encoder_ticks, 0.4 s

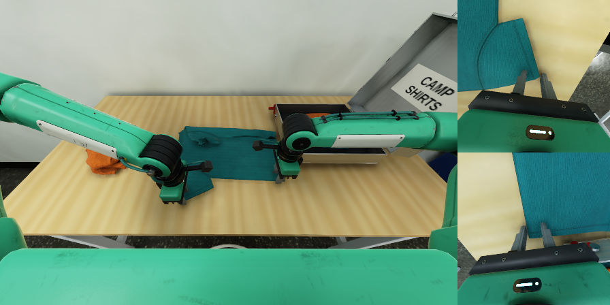R joints 93 48 -99 132 87 -84 -6, 412 -172 14, 0 0 -100, 100 1 0, 30. L joints 113 38 -121 143 -91 66 11, 337 145 14, 0 0 -100, -100 -1 0, 30. Torso joints 494. Base. Head 0 50. Camera 130 0 480, 64 0 -77, 0 -100 0
3106,2596,922,3554,3033,1094,1978,30,3337,2478,676,3672,1009,2801,2174,30,494,0,0,2048,2049,2618

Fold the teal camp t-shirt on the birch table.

3103,2595,921,3546,3034,1095,1971,18,3333,2480,674,3665,1012,2800,2164,19,493,0,0,2048,2049,2618
